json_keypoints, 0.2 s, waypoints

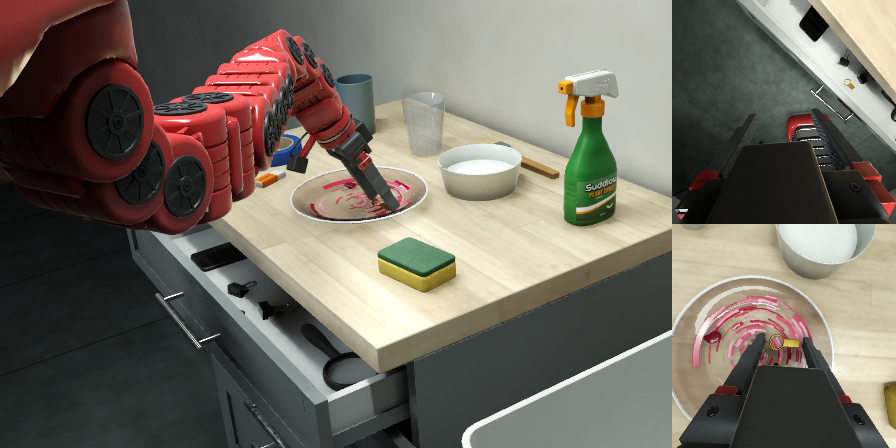R 799 -246 161, 31 -35 -88, -71 -70 3, 55. L 683 203 267, 0 0 -100, 0 -100 0, 80. Camera -449 -575 730, 86 28 -43, 27 -96 -10
{"right": {"points": [761.3, -204.0, 267.3, 825.2, -219.9, 160.3, 771.9, -272.6, 162.5]}, "left": {"points": [683.0, 203.1, 386.6, 682.8, 153.0, 266.7, 682.7, 253.0, 266.5]}}

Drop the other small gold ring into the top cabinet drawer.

{"right": {"points": [761.3, -204.2, 267.0, 810.8, -234.2, 160.5, 785.9, -258.7, 161.5]}, "left": {"points": [682.9, 203.1, 386.6, 682.8, 152.9, 266.7, 682.8, 252.9, 266.5]}}
